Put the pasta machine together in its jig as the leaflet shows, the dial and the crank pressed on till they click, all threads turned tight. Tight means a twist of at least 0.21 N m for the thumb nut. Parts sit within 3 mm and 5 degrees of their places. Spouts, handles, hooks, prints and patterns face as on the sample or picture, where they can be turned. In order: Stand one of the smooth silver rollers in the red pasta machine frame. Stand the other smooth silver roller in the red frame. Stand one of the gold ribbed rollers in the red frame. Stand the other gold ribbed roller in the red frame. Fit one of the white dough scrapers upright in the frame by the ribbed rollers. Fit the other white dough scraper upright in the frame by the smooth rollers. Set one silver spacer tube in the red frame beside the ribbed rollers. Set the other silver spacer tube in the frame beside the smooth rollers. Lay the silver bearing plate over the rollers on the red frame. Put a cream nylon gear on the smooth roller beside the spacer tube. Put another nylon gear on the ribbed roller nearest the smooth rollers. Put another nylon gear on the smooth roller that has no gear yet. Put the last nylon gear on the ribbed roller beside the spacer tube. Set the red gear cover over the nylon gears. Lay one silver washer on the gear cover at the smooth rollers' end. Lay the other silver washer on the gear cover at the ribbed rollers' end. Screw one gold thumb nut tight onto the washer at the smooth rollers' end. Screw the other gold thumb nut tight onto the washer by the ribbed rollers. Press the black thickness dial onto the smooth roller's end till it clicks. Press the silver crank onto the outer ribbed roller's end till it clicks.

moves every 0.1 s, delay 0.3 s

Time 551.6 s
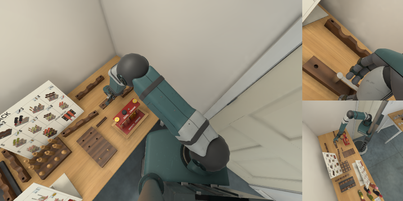C564 R430709363500600500427500568032t515523624i524570625m506571625e487581315 E504564

R484519506500499500500
R492522503
R497521501
R499516500
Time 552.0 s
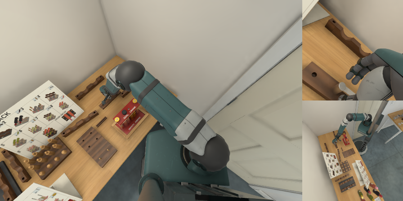C564 R422715366500600500425501567032t515523624i524570625m506571625e484590316 E504564

R500508500
R501503499
hold
hold
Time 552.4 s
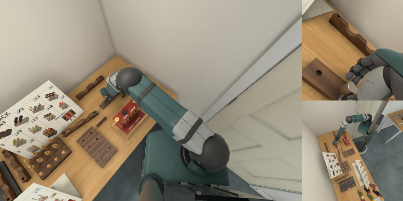C564 R421722366500600499425501567032t515523624i524570625m506571625e483597317 E504564

Rt500505500i500495500m500495500
hold
Ri500495500m500495500
Rt500503500i500495500m500495500
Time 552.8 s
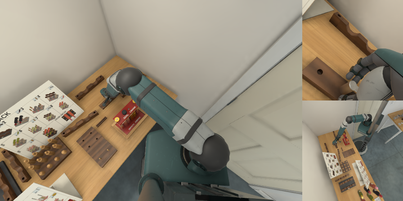C564 R421722366500600500425500567030t515524624i524569625m506569625e483597317 E504564

Rt500503500i500495500m500495500
Rt500503500i500495500m500495500
Rt500503500i500495500m500495500
Rt500503500i500495500m500495500
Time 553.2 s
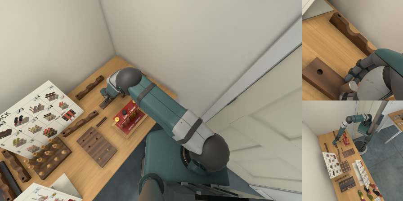C564 R421722366500600500425500567018t515529624i524562625m506562625e483597317 E504564

Rt500504500i500494500m500499500
Rt500508498i499496498m500496498
Rt501517494i498492496m500492496
Rt502518493
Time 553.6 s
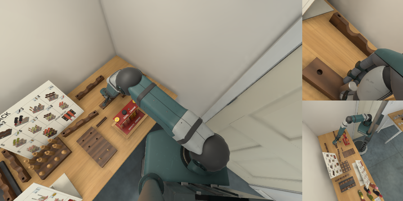C564 R421722366500600500425500567012t515531624i524558626m506559626e483597317 E504564

R500499500t502516494m499492496
R500496500t501515495
R500493500
R500488500
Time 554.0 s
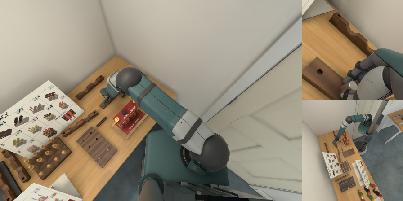C564 R421722366500600500425500567010t516533623i524558625m507558625e483597317 E504564

R500484500
R500482500
R500484500
R500490501
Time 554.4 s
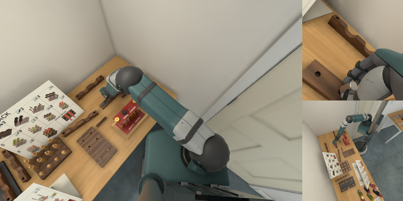C564 R421718366500600500425500567010t515533624i524557625m506558625e483593316 E504564

R501496500
R501499500
Rt500515495i499497499m500489495
hold
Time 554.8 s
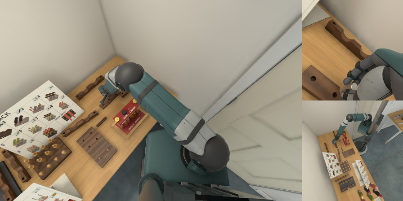C564 R421713366500600500425500567008t516534624i523554624m506559625e484589316 E504564

hold
R501489500
R502477499
R507463495
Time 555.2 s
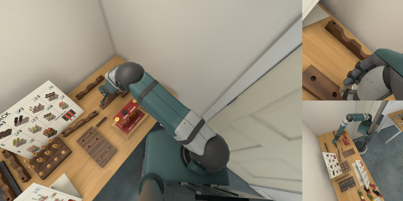C564 R421713366500600500425500567008t516534623i523554624m506559625e484589316 E504564

R514458490
R523459483t500516494i500496499m499487494
R531465477t500519493i500495498m499486493
R536472473t500521492i499494498m499485493
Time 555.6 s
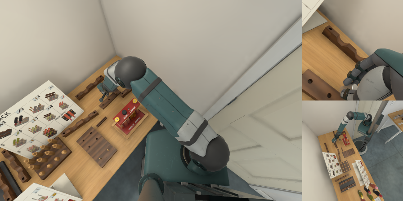C564 R424700364500600500425500567008t516534623i523554624m506560625e487577313 E504564

R539476471500501500500t500522491m500484492
R540478470
R540479469499501499500i499494498m500483492
R540479470499501499500
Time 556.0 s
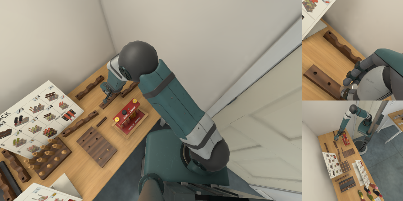C564 R438688354499600501426499567006t516535623i523553624m505559626e495560307 E504564

R540479470
R539479471500501499500
R537481473
R529485479499501499500
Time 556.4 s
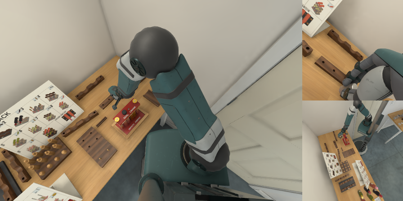C564 R454679341499600500427499568006t516535623i524552624m508560626e505547299 E504564

R520490485t500522491i498496498m497482490
R510495493500501500500
R504498498t500515495i499499500m499485492
Rt499514495
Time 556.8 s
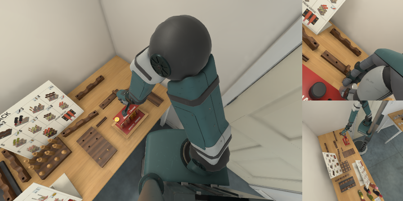C564 R466673332500600500428500569006t516535623i524552624m506560626e513539292 E504564

hold
Rm500485493
hold
R500500500
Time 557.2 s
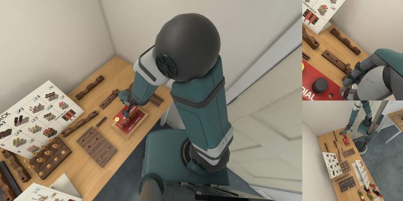C564 R467672331500600500428500569007t516535623i523553624m506560626e514538291 E504564

R500503497501497499500
R500506494502495498500
R500509493502494497500i500501500
R499510494502494498500
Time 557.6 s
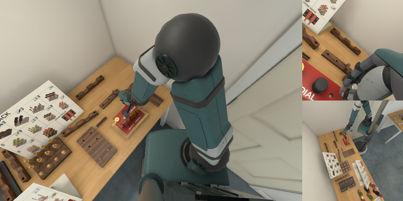C564 R467673331500600501427500568007t515535623i523552624m507560626e514538291 E504564

R499511496
R500510498
R500505500500500500500
hold
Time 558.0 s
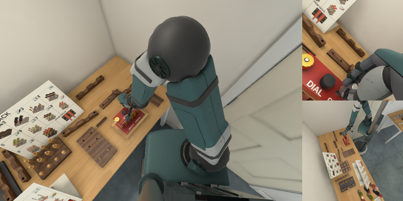C564 R467677329503600503422500563007t516535623i523553624m507560626e510540293 E504564

hold
R501502500
R500504500i500499500m499484492
R500504500
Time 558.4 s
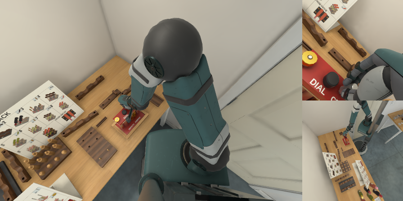C564 R467678329503600503422500563007t516535623i523553624m507560626e509541294 E504564

R500504500t499516495m498483491
Rt500519493m498482490
Rt501522492i499498499m498482490
Rt500524491i499497499m498482491
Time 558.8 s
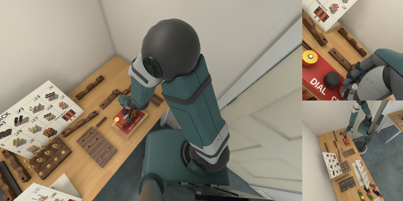C564 R466679329503600504422500563007t515534624i523553624m507560626e508542295 E504564

hold
hold
R501501501499502501500
R501500501498504501500
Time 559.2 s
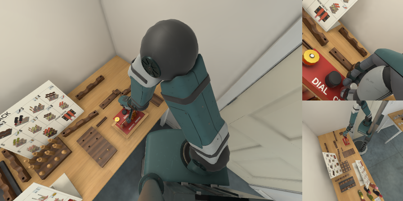C564 R467680329503600504422500563008t516534624i524553625m510559625e508542295 E504564

hold
hold
hold
R500501499501498499500
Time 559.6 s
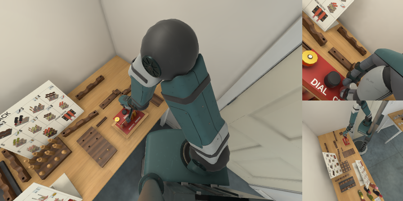C564 R467680329502600502424501565008t516533624i524553625m510559625e509542295 E504564

R500501499503495498500
R500501499503494498500
R500501499503495498500
hold
Rt499524490i499497499m495481490
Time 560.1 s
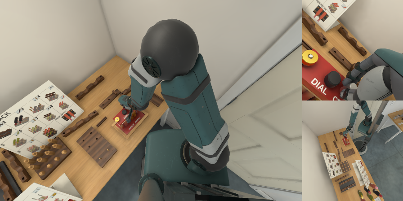C564 R467680329504600504421500562008t517533624i524553625m510559625e508542295 E504564

hold
hold
R500500500501497499500
R500500499503495498500
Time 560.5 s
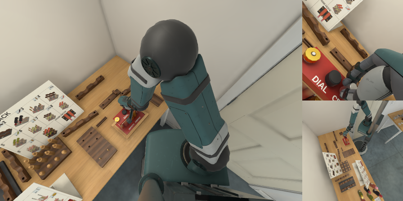C564 R467680329505600506419500559008t517533624i524553625m510559625e508542295 E504564

R500500499503494498500
R500500499503495498500
hold
Rt500524490i500498499m495480489
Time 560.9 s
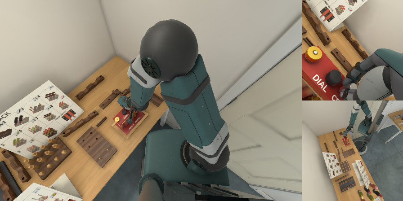C564 R467680328506599509416500555008t517534624i524553625m510559625e508542295 E504564

Rt499518494i500501500m495484492
Rt499517494
Rt498516494m499485492
R501500501499501501500t498518493i499497499
